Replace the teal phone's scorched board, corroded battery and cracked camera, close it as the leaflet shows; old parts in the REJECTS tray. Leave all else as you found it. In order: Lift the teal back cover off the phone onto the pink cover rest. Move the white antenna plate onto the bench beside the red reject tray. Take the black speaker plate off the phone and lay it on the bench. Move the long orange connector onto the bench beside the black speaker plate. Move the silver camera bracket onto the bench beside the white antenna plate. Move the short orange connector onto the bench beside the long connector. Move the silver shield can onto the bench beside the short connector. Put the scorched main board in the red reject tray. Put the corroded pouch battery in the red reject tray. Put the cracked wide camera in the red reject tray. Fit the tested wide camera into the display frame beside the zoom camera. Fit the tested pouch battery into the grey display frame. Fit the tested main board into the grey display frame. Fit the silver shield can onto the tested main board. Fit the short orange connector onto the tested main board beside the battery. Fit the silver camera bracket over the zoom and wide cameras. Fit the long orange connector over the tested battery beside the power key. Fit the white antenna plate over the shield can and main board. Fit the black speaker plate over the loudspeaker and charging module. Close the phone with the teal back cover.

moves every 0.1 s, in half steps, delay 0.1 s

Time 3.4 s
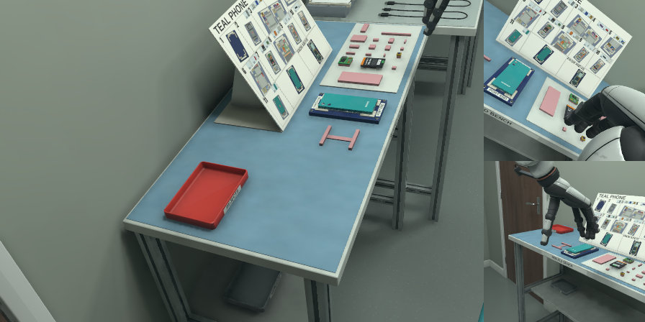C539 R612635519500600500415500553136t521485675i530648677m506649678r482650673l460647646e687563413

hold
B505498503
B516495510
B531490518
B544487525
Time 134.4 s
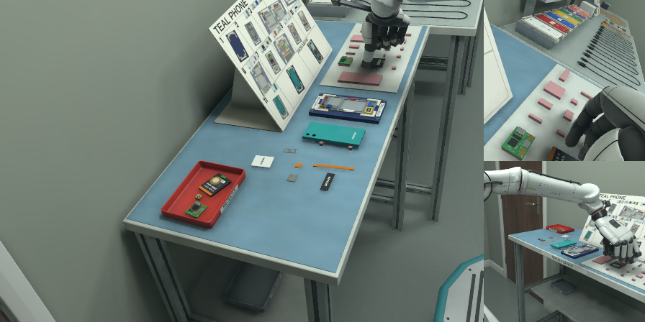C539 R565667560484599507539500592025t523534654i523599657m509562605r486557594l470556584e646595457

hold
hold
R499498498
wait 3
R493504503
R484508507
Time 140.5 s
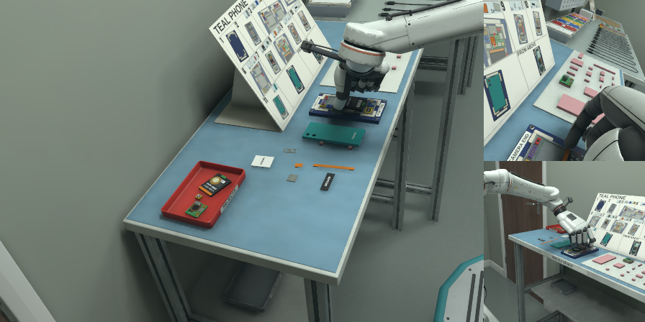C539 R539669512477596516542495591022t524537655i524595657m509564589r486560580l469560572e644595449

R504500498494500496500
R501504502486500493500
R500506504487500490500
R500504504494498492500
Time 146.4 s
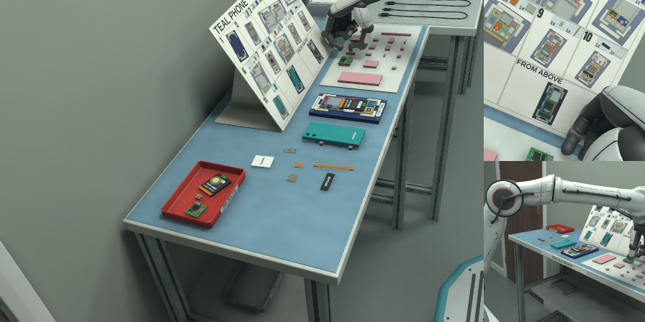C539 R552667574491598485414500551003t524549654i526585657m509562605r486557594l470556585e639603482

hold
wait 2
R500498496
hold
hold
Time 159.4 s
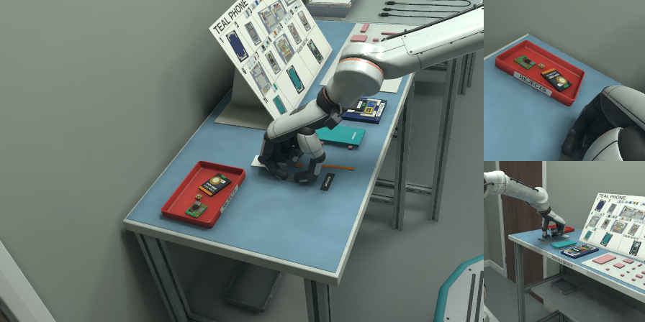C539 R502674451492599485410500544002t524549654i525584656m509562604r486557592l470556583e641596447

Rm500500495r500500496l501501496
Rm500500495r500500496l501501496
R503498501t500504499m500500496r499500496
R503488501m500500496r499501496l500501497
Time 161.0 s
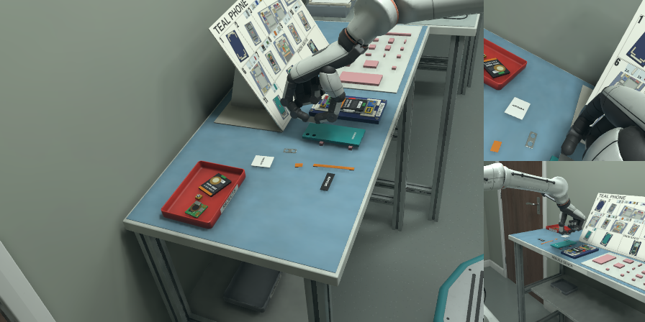C539 R520661488492598484410500544003t524549654i526584657m509564590r486561580l469559573e653594449

R543498592
R545500592501502497500
R543502588
R535516570
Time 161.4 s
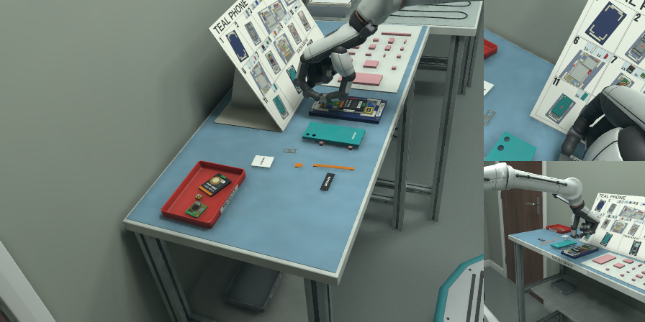C539 R529661508492598484411500545003t524549655i526584657m509564589r486561580l469559572e652594451

R523530547
R513536525
R505528506
R502514499
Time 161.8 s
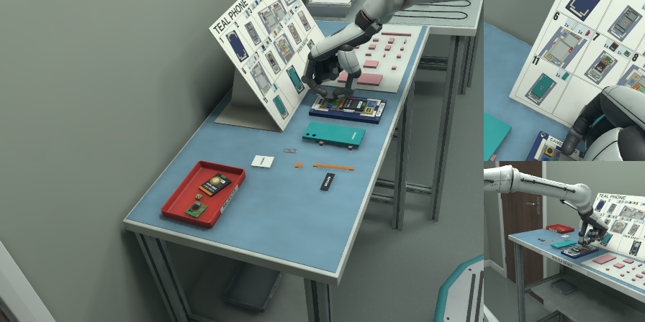C539 R533668515493598484411501545003t524549655i526584657m509564589r486561580l469559572e651594453

Rt501503499i500497499m500500501l501500501
R502498499t501502499i500498499m500499503r500499502l501499502
Rm500499505r500499504l501499503
R502500499m500499505r500499504l501499504
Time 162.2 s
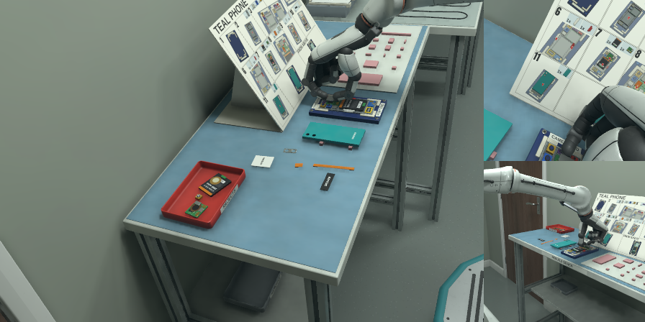C539 R533668515493599485411500545003t525549655i525584657m509563592r486560582l469558574e651594453

R502504499r500499503
R500508500
R500506500
hold
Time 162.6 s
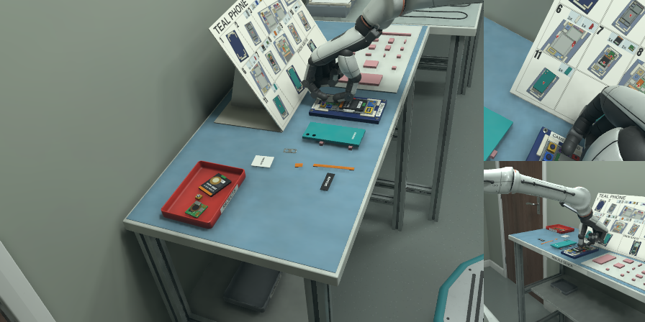C539 R532670515493599485411501545003t525549654i525584656m509563595r486559585l469558577e650594453

Rm500500501r499500501l501500501
hold
Rr500500501
Rt500501500i500499500r500500499l500500499
Rt500499500i500501500m500500499r501500499
R502494499t500498500i500502500
R502490499
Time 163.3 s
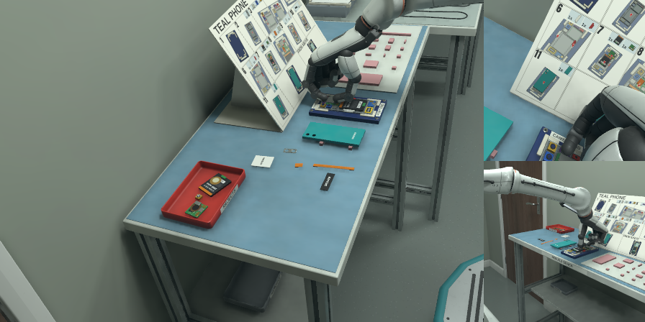C539 R532669515493599485411501545004t525549655i525584656m509563595r486559585l469557577e651594453

Rm500500503r500499503l500500502
Rm500499507r499500504
Rm499500508r499501505
Rm500500503r499501504l500500502
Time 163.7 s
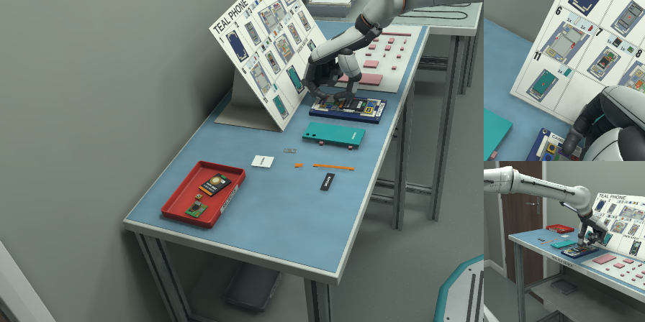C539 R532669515493599485411500545005t525547654i525586657m509562601r486559589l469557579e651594453

Rt499503500i500497500m500500504r500498505l501498506
Rt500501500i500499500m500500503r500498504
Rt500503499i500497499m500500501r500499500l501499502
Rt500503500i500497500m500500501r500500501l500500501
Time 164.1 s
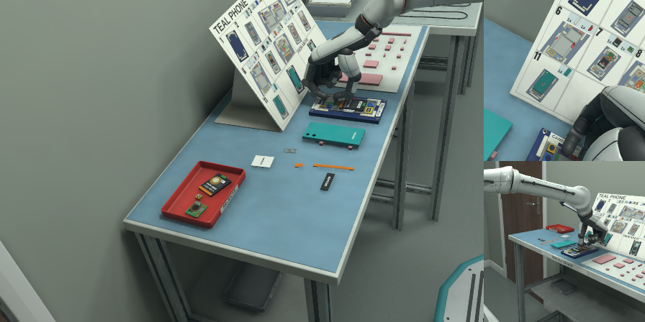C539 R532669515493599485411500545003t525549654i525585657m509562604r486557593l470555584e651594453

Rt500501499i500498499r500500499
Rt500500501i500499501r500500501
Rt500499500i500499500l501500500
Rt500502499i500497499m500501499r500500499l501500499
Rt499500500i500499499m499501501r500500501l501500500
Rt500502500i500498499m499500500r500500499l500500499
Rt500501501i500500501m500500501r500500501l500500501
R503498501t500501500i500499500l501500500
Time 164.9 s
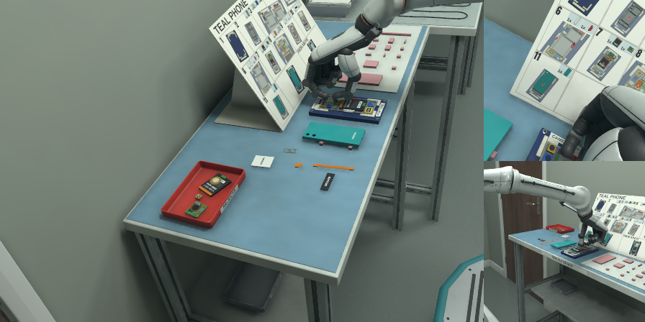C539 R532669515493599485411500545000t524552654i526581656m509562605r486557593l470556584e651594453

R503500501499498503500t501503499i501496499m500500497r500500497l501500498
R503504501t500500501i500499500m500500501r500500501l501500500
R502506499t500500501i500501501r500500501l500500501
R500504500500494500500t500499501
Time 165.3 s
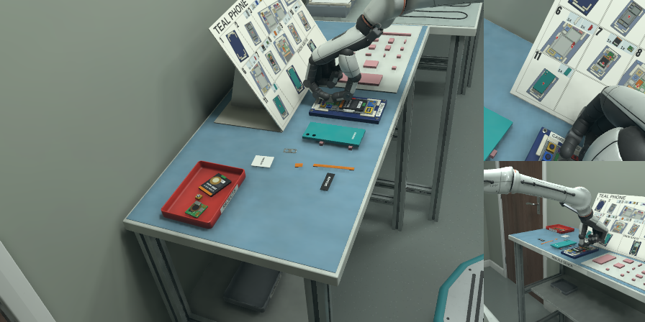C539 R533669515492598484410500544000t525553654i526580656m509561605r486557594l470555584e651594453

R500504500500490500500
R500504500500492500500
R502506499i499501500
R502510499t499498501
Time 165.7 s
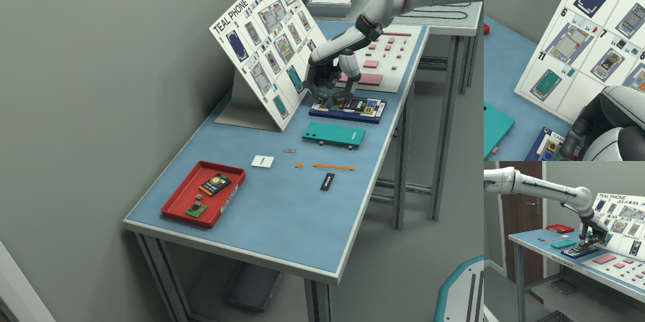C539 R533669515493598484408499539000t525553654i526581656m509561605r486557594l470556585e650595453

R502514499
R502518499
R503522501i499501501
R502522499t500500501i500500501r500500499
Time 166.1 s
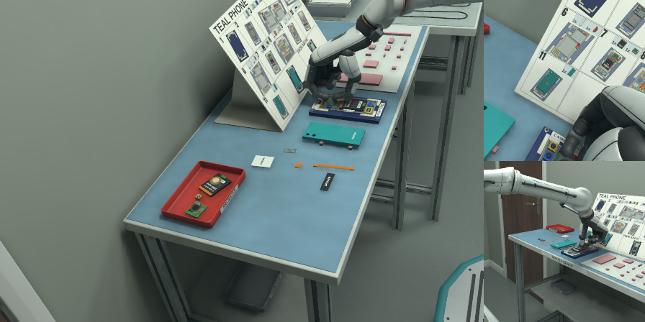C539 R533670515492598484408499539000t525553653i526581655m509562605r486557594l470556585e650595453

Rt500502500i500498499m500500497r500500497l500500497
Rt501505499i501496498m500499495r500500496l501500496
Ri501496499r500500496l501501496
R500516500m500500497r500500497
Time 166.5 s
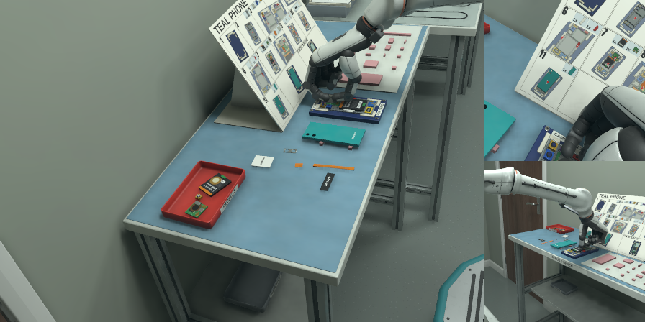C539 R533670515492598485408499540000t525556651i527579654m509561601r486557590l470556581e650595453

R502504499t500500502i500499501m500501500r500500499l501500500
R501486497499500498500t499496503i499503502m499501503r500500503l500500502
R499460492499504498500t499494503i499505502
R495440485500510500500m500500503r500500503l500500503
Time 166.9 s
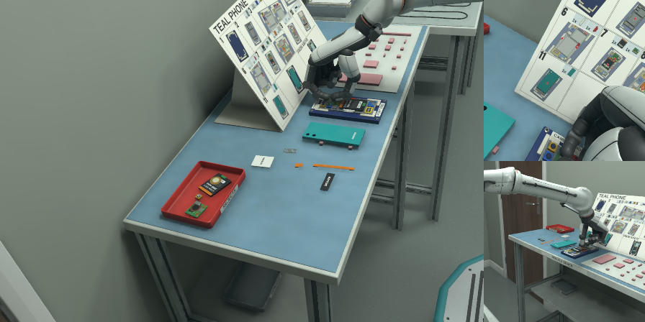C539 R532667515493598484409500541000t525553654i526581656m509562603r486557592l470556582e650595453

R491456469500522500500m500500503r500500502
R484482455500532500500m500500502l500499502
R481498447502536499500
R481498447502536499500
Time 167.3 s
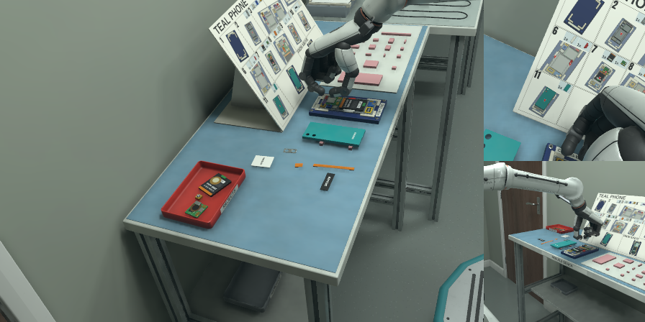C539 R529661506490598486420500560000t525551655i526583656m509562605r486557594l470555584e655594449

R482498449500536500500
R480498450500536500500
R479500448500536500500
R479500448500536500500
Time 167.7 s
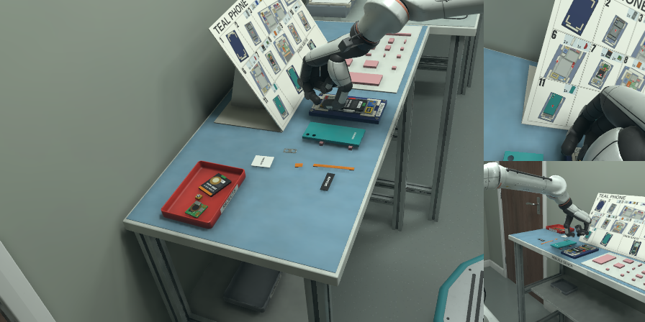C539 R524661495486598489439500579001t525551655i526583656m509562605r486557594l470555585e656594447

R480500450502536499500
R480500450499536498500
R479500448499536498500
R479502448499534498500
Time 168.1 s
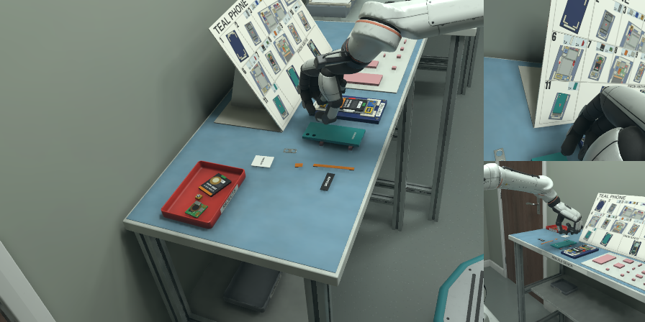C539 R520661484483598494464499593001t525551655i526583656m509562605r486557594l470555585e650594447

R481502447499534498500
R482500449499536498500
R480500450499536498500
R479502448497536499500
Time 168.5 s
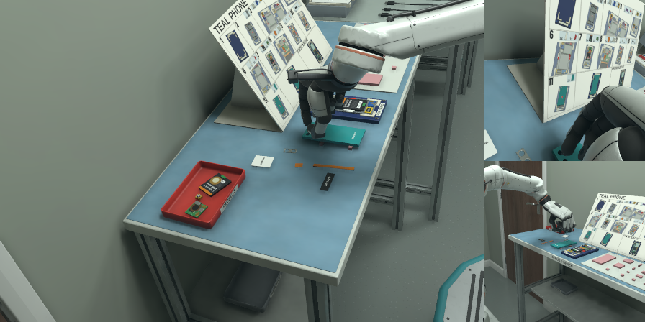C539 R515660473482598500490499600001t525551655i526583656m509562605r486557594l470555585e638596445

R479504448497536499500
R483506451497534497500
R484524459497528497500
R490540472499520498500
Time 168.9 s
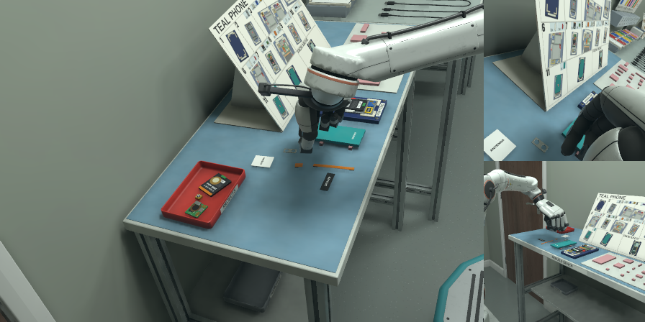C539 R511662463482598503516499599001t525551655i526583656m509562605r486557594l470555585e624601441

R496544486499510498500
R501532497497504499500
R503518501
hold
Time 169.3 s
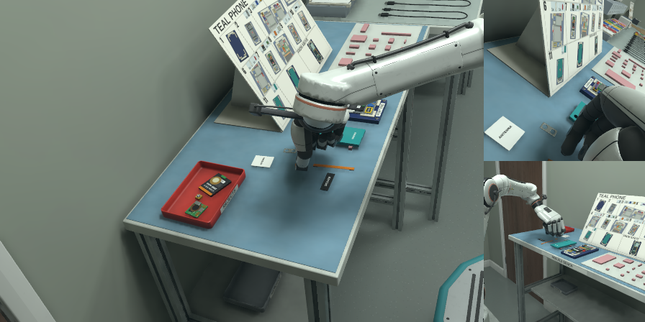C539 R510670461483598504521500598001t525551655i526583656m509562605r486557594l470555585e621603441

hold
hold
R493506503500504500500
R482514504500508500500
R482522504500508500500
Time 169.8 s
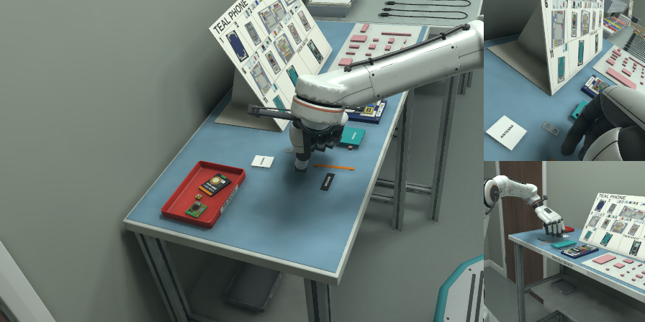C539 R508671461483598504524500597001t525551655i526583656m509562605r486557594l470555585e617604440

R488522503500506500500
R495514502
hold
hold
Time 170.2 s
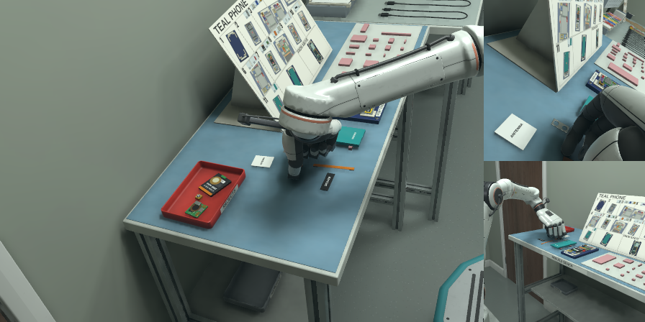C539 R506675461483598505527500596000t524551654i526583656m509562605r486557594l470555585e614606440

Rt500502501i500498501
Rt500504501i500496501
R503498503i500495500
Rt500504500i500495500
R503500501t500500499i500498499
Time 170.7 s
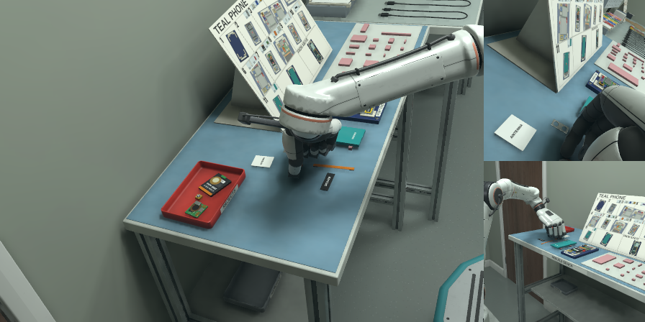C539 R506674462483598505527500596000t524553655i526581658m509562605r486557594l470555585e614606440

Rt501502498i501496498m500500498r500501498l501501498
Rt501503498i501496497m500499495r500500496l501501496
Rt501504498i501496498r500500496
Rm500500495r500500496l501501496
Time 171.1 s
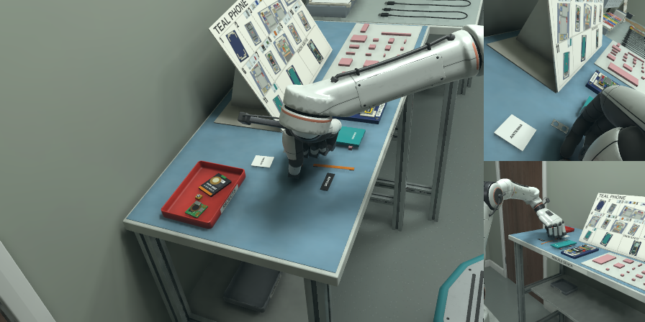C539 R506674462483598505527500596000t524553655i526580657m509561601r486557590l470556581e614606440

Rm500500495r500500496l500501497
Rr499500496l500501497
Rm500500496r499501496l500501497
Rm500501496r500501496l500501497
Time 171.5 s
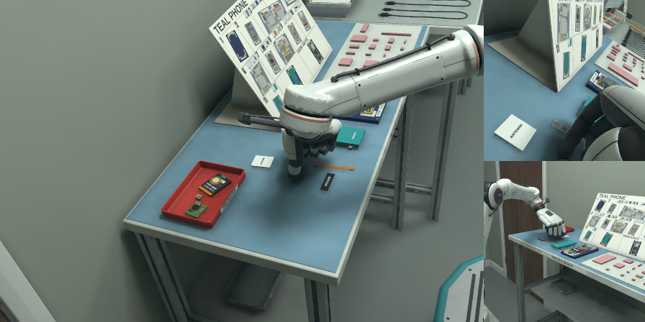C539 R506674462483598505527500596000t525553655i526580657m509561596r486557586l470558577e614606440

R503498501
R503488501m500501497r500502498l500501498
R503474501
R503452503
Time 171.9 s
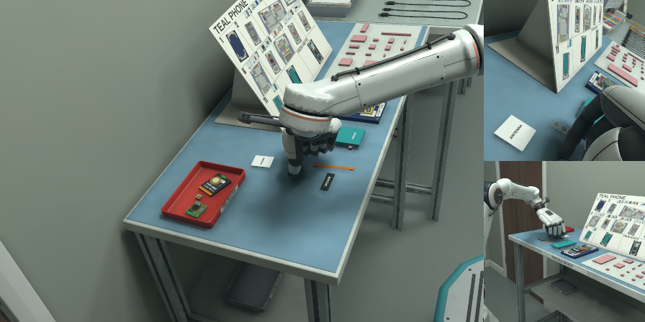C539 R506672461483598505527500596000t525553655i526580657m509562592r486559582l469559575e615606440

R507440510m500501500r499501499
R524446535498506501500t500503499i500497499m500500502r499500501l501499501
R540464561500510500500m500500503r500500502l501499502
R550482578500512500500
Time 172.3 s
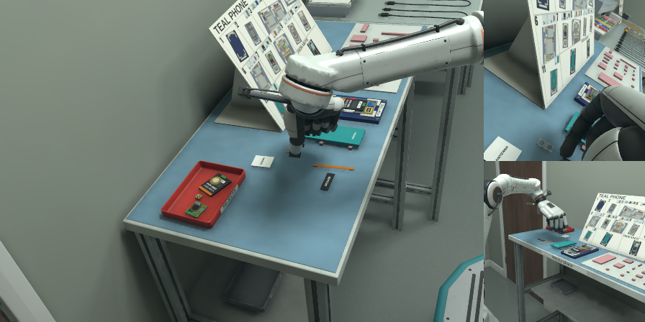C539 R510662469483598505530500595000t524553655i526580657m509562593r486559583l469558575e618604442

R554494583500512500500m500500502r500500502l501499502
R556498582500512500500
R556498582502512499500t501504499i501496498r499500500l501500500
R557498584502514499500m500500499r500500498l500500499
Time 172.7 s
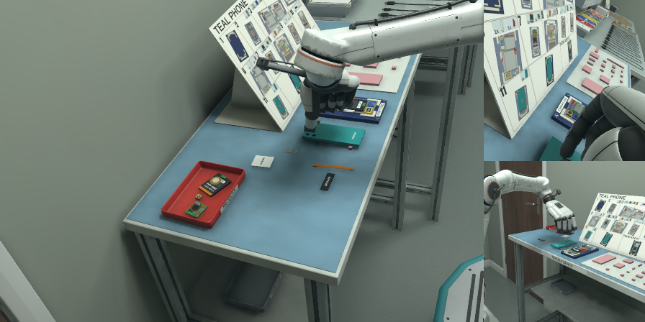C539 R522661487483598506538501592000t524553655i526580657m509562595r486559585l470557577e628600447

R555498585502514499500i501495497m500501498r500501497l500501498
R556498587502514499500t500504498m500501497l500501498
R554500581501512497500r500501498
R544512566501510497500
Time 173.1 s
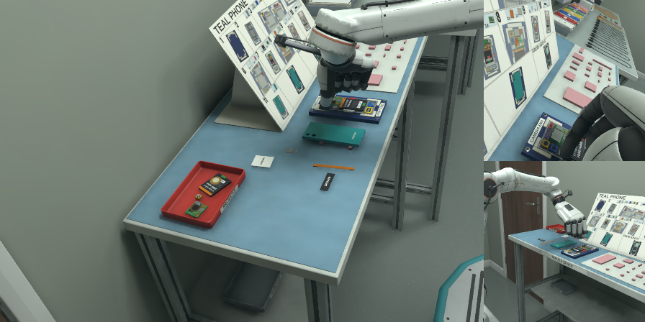C539 R533661505484598507547501588000t524553655i526580657m509563592r486560582l469559575e634598451

R534522551502508499500
R520528524
R508526508
R502514499
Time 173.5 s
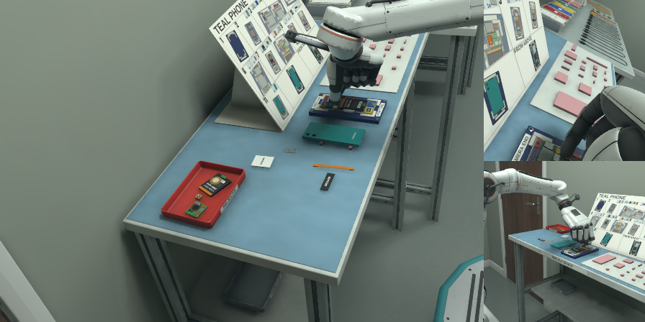C539 R537667512485598508550501587000t524553655i526580657m509563592r486560582l469559575e636597452

Rt500504498i500497499
Rt500503498i500498499m500499502r500500501l501499501
Rm500499503r500499502l501499502
R500500500m500499503r500499503
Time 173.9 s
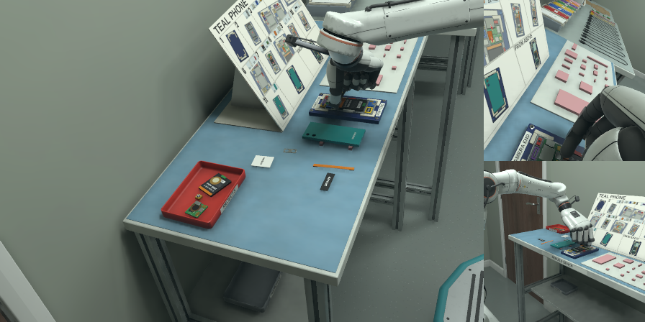C539 R537667512485598509550500587000t524553655i526580657m509562594r486560583l470558576e635597452

R497504503m500500503l501499502
R495508504
R495510504500498500500
R497508503
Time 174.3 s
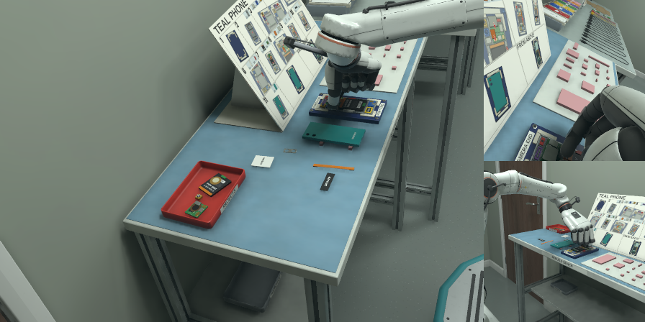C539 R536669512485599509549500587000t524553655i526581657m509562596r486559585l470557577e634598452

R499504503
hold
hold
hold
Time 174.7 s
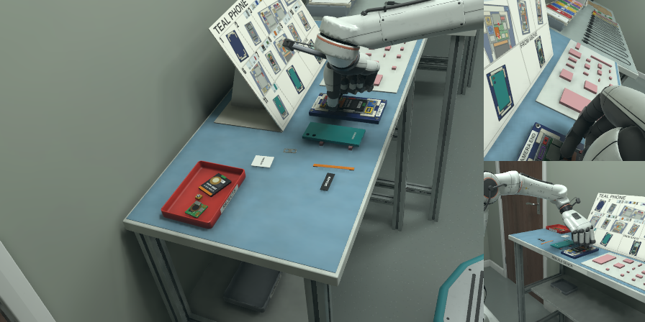C539 R536670513485598509549500587000t524553655i526580657m509562596r486559585l470557577e634598452

Rt500501500i500499500
Rt500499500i500501500
Rt500498500i500502500
Rt500497500i500503500
Rt500498500
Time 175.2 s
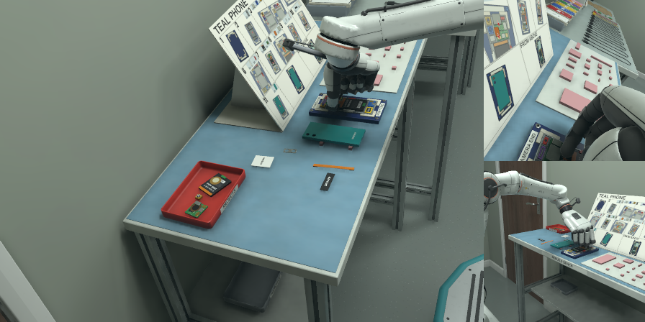C539 R536670513485598509549500587000t524552655i526581657m509562596r486559585l470557577e634598452

hold
R503494501
R504492500i499501500
R511490495m500500503r500499502l500499502
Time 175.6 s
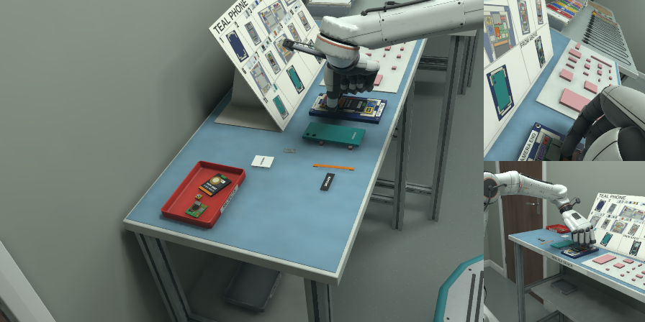C539 R536669513485598509549500587001t524550655i526583657m509562596r486559585l470557577e634598452

R518492492m500499505r500500503
R515494493m500498505r500501505l500499502
Ri500499500m500499505r499501504l500500502
Rr500500503l500500502
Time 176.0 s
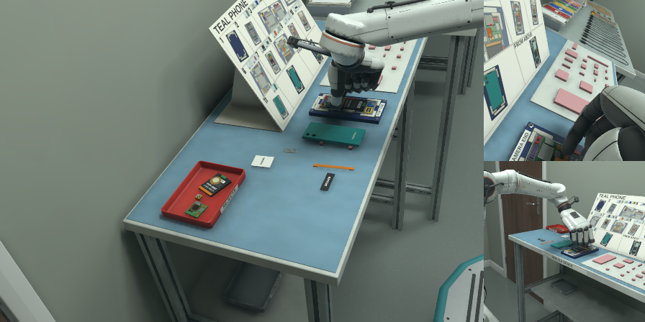C539 R538668511485598509549500587001t524550655i525584657m509561601r486559589l469556580e637597451

R503500501r500499502l501500502
Rt501503500i501497500m499501502r500498503l501500504
Rt501505500i501495500
Ri501495500
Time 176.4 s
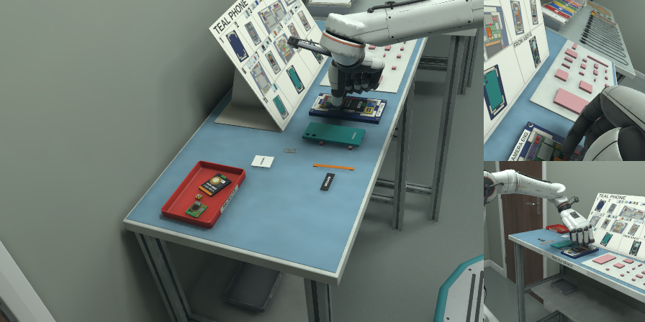C539 R538668512485598509549500587000t524552655i526582657m509561604r486558593l470556583e636597452

Rt500504500i500494500
Rt499504500i500494500
hold
R500498500t500499499i500498499
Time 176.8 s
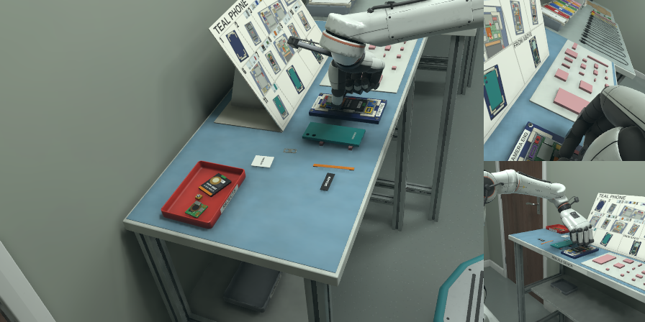C539 R538668512485598509549500587000t524557655i526576658m509561605r486557594l470556585e636597452

R495502504500498500500t501502498i501496497m500501499r500500499l500500499
R491504509500496500500t501505497i501494496m500500496r500500496l501500496
R494506507t501507498i502493497m500500495
R499508503t500504499i501496499m500500495r500500496l502501496
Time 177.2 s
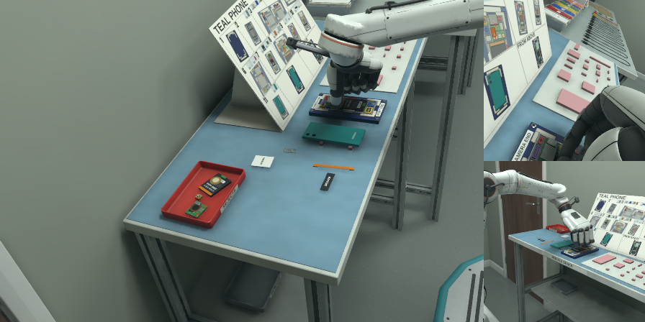C539 R537669513485599508548500588000t524557654i527574656m509561602r486557591l470556582e635597452

R502510499t500501500i501498500m500500495r500500496l501501496
R502512499t500502499i500497499m500500496r500500496
R502518499t501504498i500495497m500501496r500501496l500500497
R502522499t501505498i500494497m500501496r500501496l500501497
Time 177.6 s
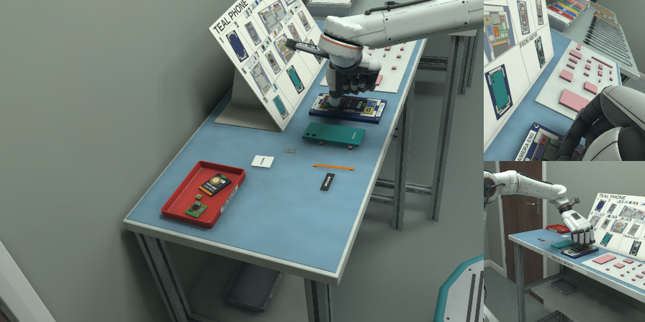C539 R537670513484598509547500588000t524558653i527574656m509562596r486557586l470557578e635597452

Rm500500496r500501496l500501497
Rm500501496l500501497
Rr499501497l500501497
Rm500502498r499502498
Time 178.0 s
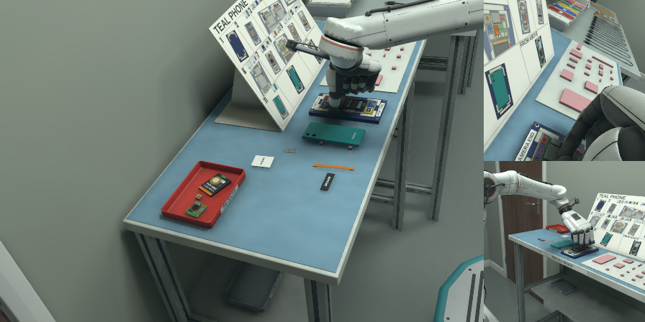C539 R537670513484598509547500588000t524558652i527574655m509563591r486558582l469558574e635597452

Rm500501498l500501499
Rr500502499
Rr500502499
Ri501495499
R502508499t500503500i500498499m500500503r500500502l501499502
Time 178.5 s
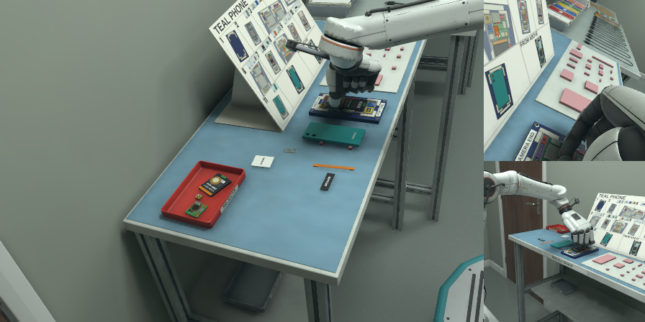C539 R537670513484598509547500588000t524558652i527574655m509564589r486561580l469559573e635597452

R502496499t500497502i499505501m500499505r500498506l501498505
R498472495500498500500t500492502i498510501m500498513r500497511l501498507
R492450488500496500500i499509501m500499508r500498507l500498505
R475452463500494500500
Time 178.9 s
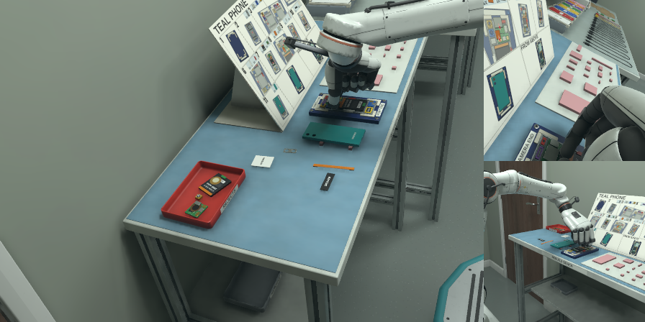C539 R536664511484598508546500589000t524552655i526582657m509562599r486558589l469557579e635597452

R453476438500490500500m500500503r500500503l500500502
R443494425500488500500t500499500m500500503l501500502
R442498423500488500500m500500503r500500503l501500502
R441500421498488501500m500500503r500500502l500500502
